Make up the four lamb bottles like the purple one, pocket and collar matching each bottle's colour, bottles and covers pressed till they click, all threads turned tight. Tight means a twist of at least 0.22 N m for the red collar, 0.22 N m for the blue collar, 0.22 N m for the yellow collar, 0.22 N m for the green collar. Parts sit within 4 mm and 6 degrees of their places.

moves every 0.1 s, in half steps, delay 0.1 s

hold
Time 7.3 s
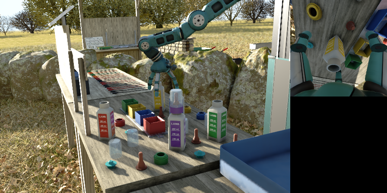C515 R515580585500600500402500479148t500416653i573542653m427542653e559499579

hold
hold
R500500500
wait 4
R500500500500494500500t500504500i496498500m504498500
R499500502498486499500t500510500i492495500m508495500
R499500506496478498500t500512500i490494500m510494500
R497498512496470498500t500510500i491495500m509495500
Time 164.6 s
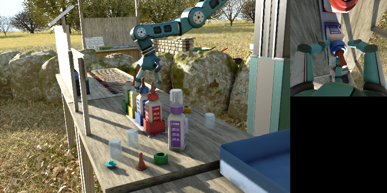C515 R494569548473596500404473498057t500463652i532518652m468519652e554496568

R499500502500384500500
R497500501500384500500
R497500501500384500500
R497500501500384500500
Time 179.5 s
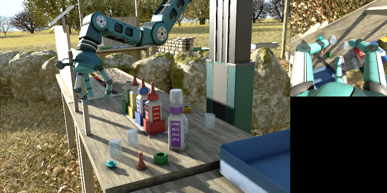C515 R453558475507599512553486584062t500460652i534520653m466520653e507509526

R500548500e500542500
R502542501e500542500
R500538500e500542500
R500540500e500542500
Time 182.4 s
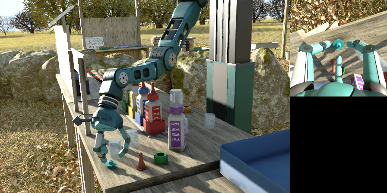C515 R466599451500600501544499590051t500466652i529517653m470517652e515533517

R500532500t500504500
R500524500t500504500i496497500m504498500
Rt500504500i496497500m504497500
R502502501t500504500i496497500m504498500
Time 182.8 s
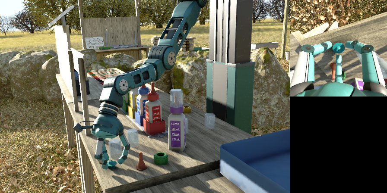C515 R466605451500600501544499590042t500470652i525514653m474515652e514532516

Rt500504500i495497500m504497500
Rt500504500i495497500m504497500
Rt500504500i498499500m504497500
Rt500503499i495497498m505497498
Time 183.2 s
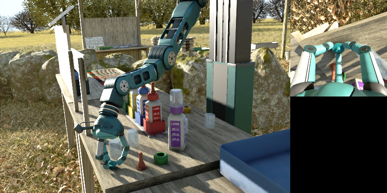C515 R466605451500600501544499590033t500475653i521512653m478513653e514532516

R499502502t500507496i489493494m511494494
Rt500511495i484491492m515491492
R500500500t500509496i487493493m512493494
Rt500504499i493496497m507496497
R500502500t500504499i492495496
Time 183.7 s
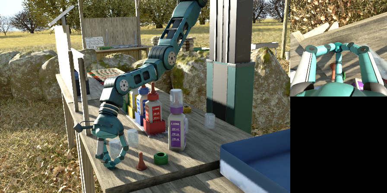C515 R466605451500600501544500590021t500480650i516509650m484509650e514532517

R500498500t500505499i491495496m509495496
R500490500t500506498i490494495m510494495
R500482500t500507497i489494494
hold
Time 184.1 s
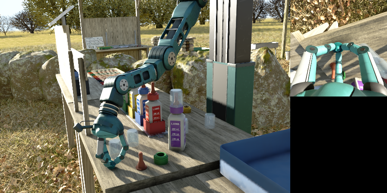C515 R466604451500600501544499590021t500480651i516509651m484509651e514533517

hold
R500498500
R500498500
hold
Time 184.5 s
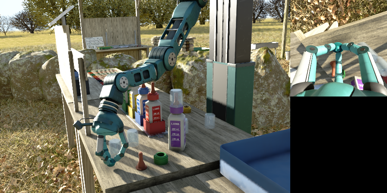C515 R466602451500600501544499590021t500480650i516509651m484509651e514533517

R500498500
R500480500
R501460503
R504438517500502500500
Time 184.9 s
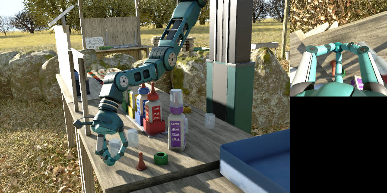C515 R466600451500600501544499590021t500480650i516509651m484509651e515533517

R507420534500504500500
R513420556500504500500
R518428573501506498500
R519444587501506498500
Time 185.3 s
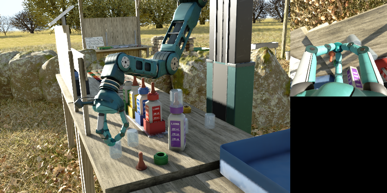C515 R467585458499600500546500589021t500480650i516509651m484509651e518539523

R517458595501508498500
R518468599503508499500
R516474603503508499500
R513480604503510499500
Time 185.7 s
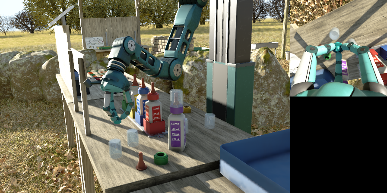C515 R472574478500600500551501586021t500480650i516509651m484509651e523547535

R509484604501512498500
R505486605501512498500
R499488607503512499500
R494486604503514499500
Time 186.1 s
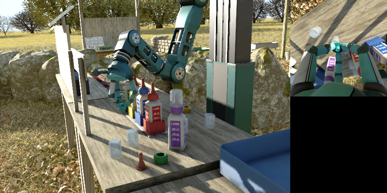C515 R474570501500600499558501582021t500480650i516509651m484509651e527552546

R487486604503518499500
R481486603501520498500
R478486601500522500500
R475484603502526501500
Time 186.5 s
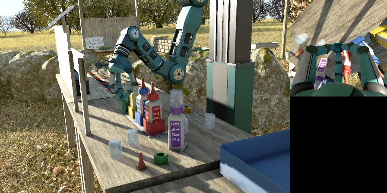C515 R472567524500600500568500574021t500480650i516509651m484509651e528554555

R476484601503526499500
R478486601503528499500
R482488601502532501500
R489488604502534501500
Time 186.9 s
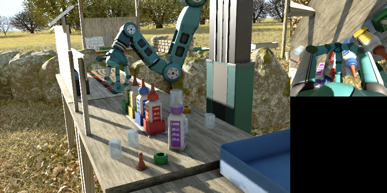C515 R466564547500600500581500558021t500480650i516509651m484509651e526554562

R497488606502534501500
R507492604502536501500
R515494600501536498500
R520496598501536498500
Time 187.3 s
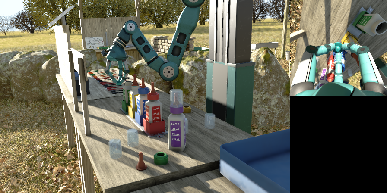C515 R466561570500600500594500535021t500480650i516509651m484509651e525554569

R524496595502536501500
R527498588502534501500
R527500577503532499500
R520504554503526499500
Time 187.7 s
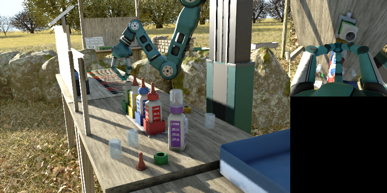C515 R471561591500600499600500508021t500480650i516509651m484509651e527554576

R511504529502518501500
R504502511
R502502501501502498500
hold
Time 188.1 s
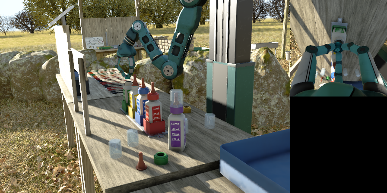C515 R474561599500600500600500494021t500480650i516509651m484509651e529554577

hold
R500506500
R502516501
R502522501
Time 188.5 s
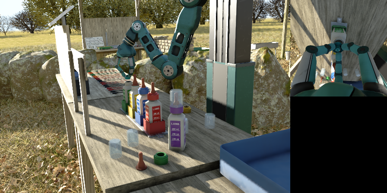C515 R474562599500600500600500494021t500480650i516509651m484509651e529554577

R502522501
R500520500
R500516500
R500510500
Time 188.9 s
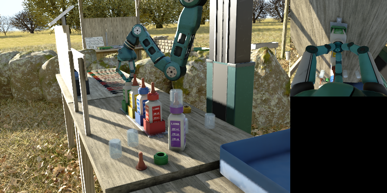C515 R475567599501600500600499494021t500480650i516509651m484509651e533555575

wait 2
R500500500
R500498500t500502499i494497497m506497497
Rt500494501i504502500m496502500
R500494500t500489502i511506502m490506502
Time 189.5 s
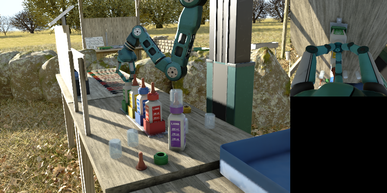C515 R474568599501600500600499494021t500480650i516509651m484509651e534555575

R499480497t500487502i513507502m488507502
R496466494500496500500t500492502m491505502
R483464473500490500500t500497500i504502500
R471470446500484500500m499501500
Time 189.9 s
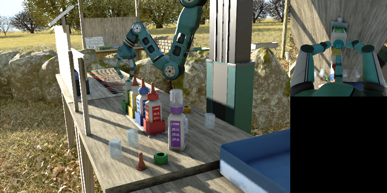C515 R474562598500600500600500496047t500468653i527516653m473516652e531555576

R466482422500478500500
R467496405500472500500
R477506398500470500500
R486510398497468501500
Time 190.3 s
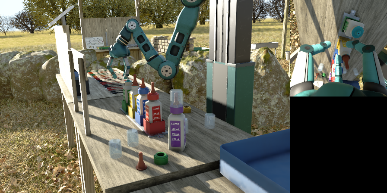C515 R467560580500600501599499514047t500468652i527516652m472516652e524553573

R496512400497468501500
R502512400498468499500
R509514399498466499500
R515516400497466501500
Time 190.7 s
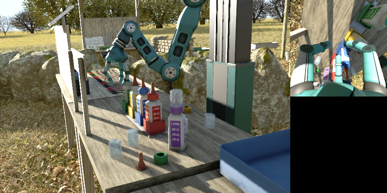C515 R466562558501600501592499538047t500468652i527516652m472516652e525554565

R519516401499468502500
R521516402500468500500
R523518403498468499500
R525520404498470499500
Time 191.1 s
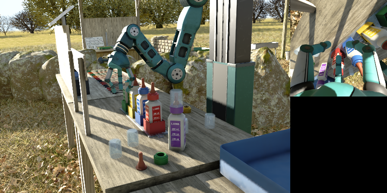C515 R470566536500600501580499560047t500468652i527516652m472516652e529555559

R525520404498472499500
R525520404498474499500
R525522404497474501500
R525524404497476501500
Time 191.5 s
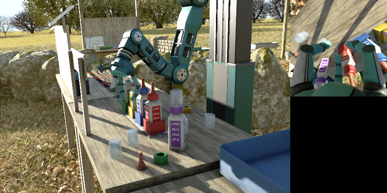C515 R476571514500600501565499576047t500468652i527516652m472516652e531555553

R524524406498478499500
R522524405498480499500
R522524405498480499500
R523526403498480499500
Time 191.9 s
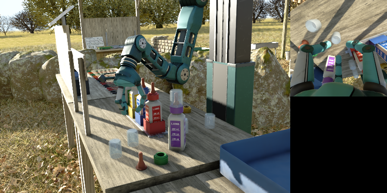C515 R481576493500600501551499586047t500468652i527516652m472516652e531554546

R523528403497482501500
R520528404497484501500
R519528406498486499500
R519530406498486499500
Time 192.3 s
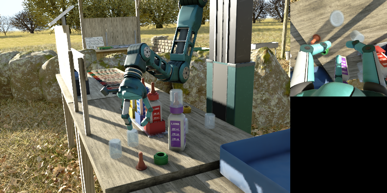C515 R486582471500600501539499592047t500468652i527516652m472516652e530550537

R517530407497486501500
R515528415497488501500
R511524435497490501500
R507518459498492499500
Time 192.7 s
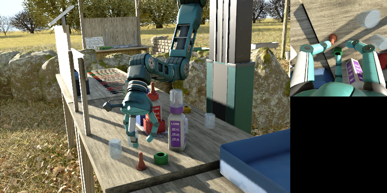C515 R490589452500600501530499595047t500468652i527516652m472516652e529545525

R502508481
hold
hold
R499500502499500502500
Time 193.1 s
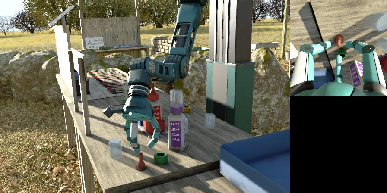C515 R491591448501600500527499596047t500468652i527516652m472516652e528542521

R500500500
hold
R500502500t500502500i498499500m502499500
R500518500t500507500i493496500m507496500
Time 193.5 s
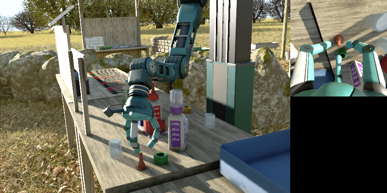C515 R491591448500600500527500596047t500468652i527516652m472516652e528543522

R499536502t500511500i490494500m510494500
R500540500t500511500i490494500m510494500
R500536500t500511500i490494500m511494500
R500524500t500509500
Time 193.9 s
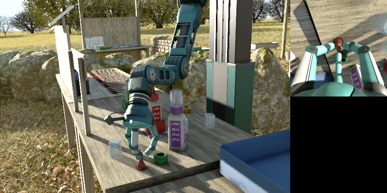C515 R491598448500600500527500596024t500480652i518510652m482510653e528543522

R500514500t500503499i495497498m505497498
Rt500501500i498499500m502499500
R499498502m501500500
R499484508500502500500t500503499i496498498m505497498
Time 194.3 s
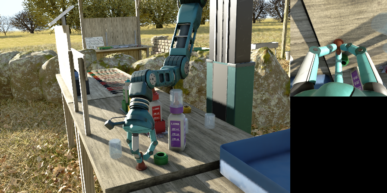C515 R490600448500600500527500596012t500485652i512507652m488507652e528543522

R496472520500504500500t500507497i492495495m509495495
R491464542500508500500t500507497i491495495m509495495
R485462559500510500500
R487470555501508498500
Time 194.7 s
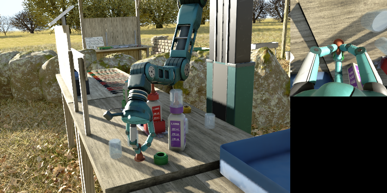C515 R489594455500600500531500595008t500487651i511506651m490506651e529545526

R491480542
R495492522502502501500
hold
R501500498
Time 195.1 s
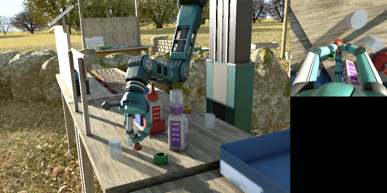C515 R487591462500600500534500594008t500487651i510506651m490506651e530548531

hold
R500498500
R500492500e500492500
R500478500e500478500
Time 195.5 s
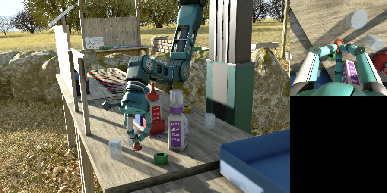C515 R487590462500600500534500594008t500487651i510506651m490506651e530548531

R500464500e500464500
R500454500e498458499
R500450500e499458497
R500454500e498458499
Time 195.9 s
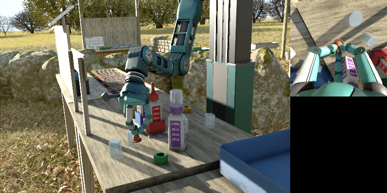C515 R487582462500600500534500594008t500487651i510506651m490506651e530541531

R500458500e500458500
R500458500e500458500
R500460500e500458500
R500458500i494496497e500458500
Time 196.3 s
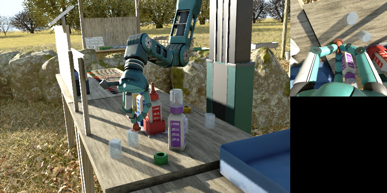C515 R487572462500600500534500594008t500487651i510506651m490506651e530532531

R500458500e500460500
R500460500e500460500
R500466500e501460503
R500480500e501468503
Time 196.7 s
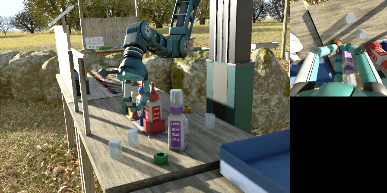C515 R487563462500600500534500594008t500487651i510506651m490506651e530523531

hold
hold
hold
hold
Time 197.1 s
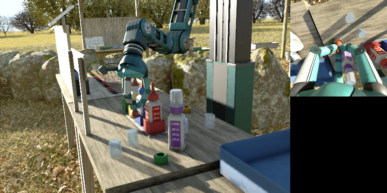C515 R487562462500600500534500594008t500487651i510506651m490506651e530519531

R490490513500502500500
R479482528500504500500
R468474549500508500500
R461470570500510500500
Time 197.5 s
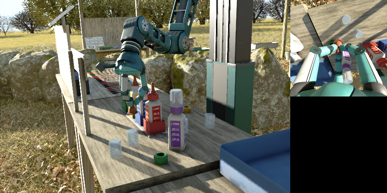C515 R484559466500600500536500593008t500487651i510506651m490506651e529519532

R461472584501510498500
R464474591501512498500
R471478596500514500500
R477484597502512501500
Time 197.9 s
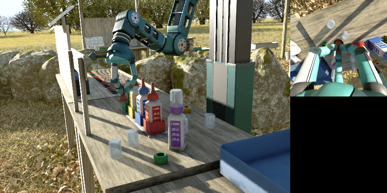C515 R476553485500600500544500590008t500487651i510506651m490506651e528522540

R483488599502512501500
R485490598500512500500
R487492599503512499500
R489496600503512499500
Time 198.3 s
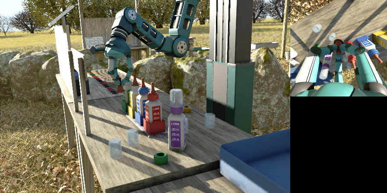C515 R472550507500600499553501585008t500487651i510506651m490506651e531525550

R493498602500514500500
R495498602502514501500
R497500601503512499500
R498500600501512498500
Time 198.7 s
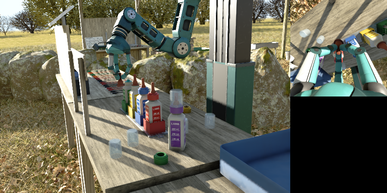C515 R471549529500600500561500579008t500487651i510506651m490506651e535527559

R498502600502512501500
R500504600502512501500
R502504601503512499500
R503506602503512499500
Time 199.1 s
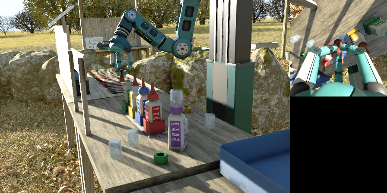C515 R471550552500600500568500573008t500487651i510506651m490506651e538528564

R504508600500512500500
R506508601500514500500
R506508601503514499500
R507510599503512499500
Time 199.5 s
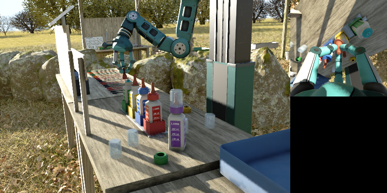C515 R472551572500600499574501567008t500487651i510506651m490506651e539528568

R508510597502512501500
R508510591502512501500
R507510569501512498500
R505508544501510498500
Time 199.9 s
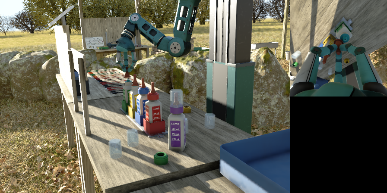C515 R474554595500600500581500559008t500487651i510506651m490506651e538527573

R501502522
hold
R501500498502500501500
hold
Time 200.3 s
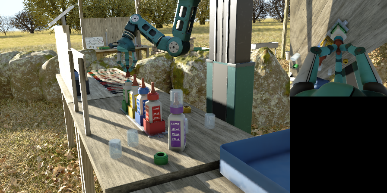C515 R474555599500600500583500556008t500487651i510506651m490506651e537527576

R501502498
R500510500t500506497
R500518500
R499520497
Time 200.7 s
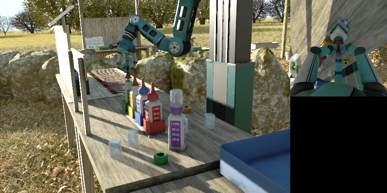C515 R474556599500600500583500556008t500487651i510506651m490506651e538527575

R499518497
R500514500
R502510501
R500506500
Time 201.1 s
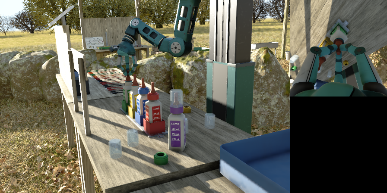C515 R474560599500600501583500556008t500487651i510506651m490506651e539527574

hold
hold
hold
Rt500503498i497498498m504498498
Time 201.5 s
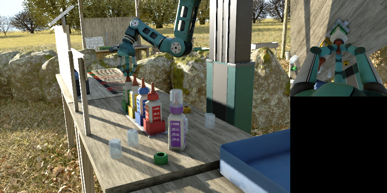C515 R474560599500600500583500556008t500487651i511506651m490506651e539527574

R500498500t500501500i499500500m501500500
Rt500499500i501500500m499500500
R500494500t500498500i501501500m499501500
R501478503t500498500i502501500m498501500
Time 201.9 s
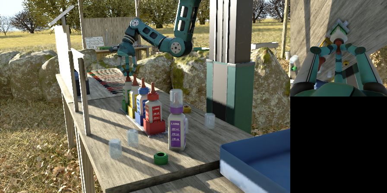C515 R474560599500600500583500556011t500486652i512507652m489507652e539527574

R500460500t500497500i503501500m498501500
R500452489500498500500t500491500i508505500m492505500
R500450470500496500500t500486500i513507500m487508500
R501458437500492500500t500482501i516509501m483510501
